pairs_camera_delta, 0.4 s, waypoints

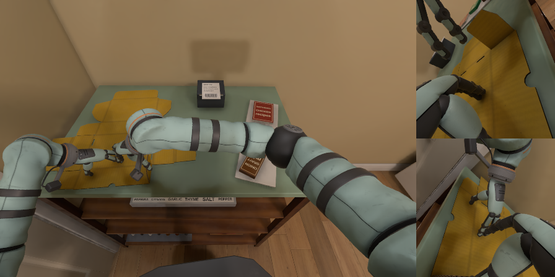R -208 69 524, 2 58 81, -93 -29 23, 81, tips 13 -6 104, 18 86 105, 3 113 98. L -338 95 600, -8 55 83, -81 45 -38, 81, tips 10 5 102, 18 -89 104, 5 -89 106. Base. Camera 536, 1 -65 -76

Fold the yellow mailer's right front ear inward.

R: position x=+12 y=-13 z=-1 rotation rx=+6.1 ry=-8.6 rz=-11.7 grip=-31 thumb thumb_x=+0 thumb_y=+14 thumb_z=+0 index index_x=+0 index_y=-20 index_z=+1 middle middle_x=+0 middle_y=-41 middle_z=+8 | L: position x=+20 y=-40 z=+25 rotation rx=-0.1 ry=+0.5 rz=+0.3 thumb thumb_x=+3 thumb_y=+5 thumb_z=+1 index index_x=+0 index_y=+0 index_z=+0 middle middle_x=-1 middle_y=-1 middle_z=-1 | base forward=+0 left=-1 turn_left=+0.0
